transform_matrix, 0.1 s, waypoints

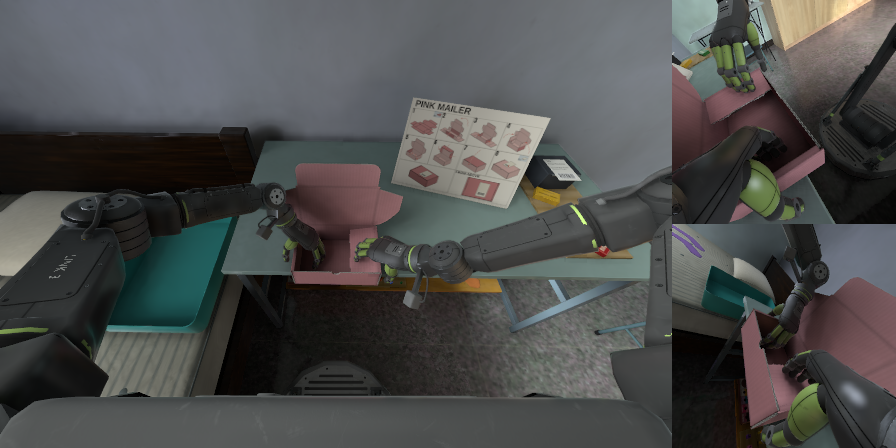R 390 -98 855, 12 15 -98, 59 78 20, 80, tips 15 0 124, 21 94 125, 5 95 126, -13 95 122, -27 94 107. L 437 103 808, -22 20 -95, 12 98 18, 68, tips 15 -5 124, 21 -88 126, 4 -88 125, -13 -89 121, -28 -90 109. Base. Head 0 53. Camera 96 -1 1435, 61 0 -80, 0 -100 0
right matrix: -0.800 0.588 0.122 0.390 0.601 0.784 0.155 -0.098 -0.005 0.197 -0.980 0.855; gripper: 0.080; thumb: 0.015 0.000 0.124; index: 0.021 0.094 0.125; middle: 0.005 0.095 0.126; ring: -0.013 0.095 0.122; little: -0.027 0.094 0.107
left matrix: -0.969 0.117 -0.217 0.437 0.072 0.977 0.202 0.103 0.236 0.180 -0.955 0.808; gripper: 0.068; thumb: 0.015 -0.005 0.124; index: 0.021 -0.088 0.126; middle: 0.004 -0.088 0.125; ring: -0.013 -0.089 0.121; little: -0.028 -0.090 0.109
base: 0.000 0.000 0.000
head: 0.001 0.918

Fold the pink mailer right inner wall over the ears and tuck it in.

right matrix: -0.907 0.418 0.055 0.402 0.421 0.900 0.115 -0.102 -0.001 0.128 -0.992 0.854; gripper: 0.076; thumb: 0.015 0.002 0.124; index: 0.021 0.091 0.125; middle: 0.004 0.092 0.126; ring: -0.013 0.091 0.122; little: -0.028 0.093 0.108
left matrix: -0.965 0.124 -0.233 0.433 0.071 0.972 0.225 0.106 0.254 0.201 -0.946 0.801; thumb: 0.015 -0.006 0.124; middle: 0.004 -0.088 0.126; ring: -0.013 -0.093 0.122
base: 0.000 0.000 0.001
head: 0.007 0.914
